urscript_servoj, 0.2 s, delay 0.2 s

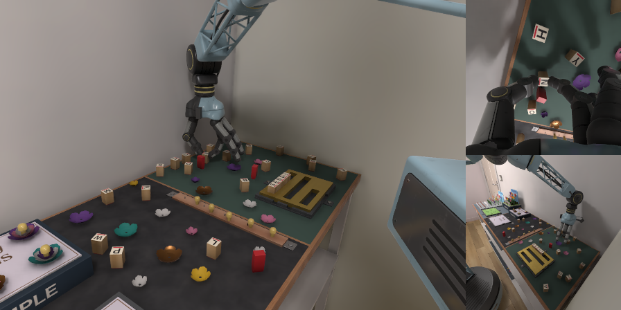R joints -43 72 -15 50 14 61 127, 784 520 41, -1 -5 -100, -12 -99 5, 14, tips 0 -20 175, 30 107 170, 0 17 177, -30 107 170. Torso joints 586. Base. Camera -102 374 394, 93 6 -37, 9 -99 6
servoj([-0.7433, 1.2613, -0.2669, 0.8788, 0.2482, 1.0638, 2.2240])
rq_move(232)
set_thumb([0.000, -0.020, 0.175])
set_index([0.030, 0.107, 0.170])
set_middle([0.000, 0.017, 0.177])
set_ring([-0.030, 0.107, 0.170])
set_torso([0.586])
set_base([0.000, 0.000, 0.0000])

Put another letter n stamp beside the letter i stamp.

servoj([-0.7234, 1.1856, -0.2356, 0.9359, 0.1977, 1.0655, 2.0140])
rq_move(255)
set_thumb([0.000, -0.002, 0.168])
set_index([0.030, 0.098, 0.176])
set_middle([0.000, -0.010, 0.164])
set_ring([-0.030, 0.098, 0.175])
set_base([0.000, 0.000, 0.0002])
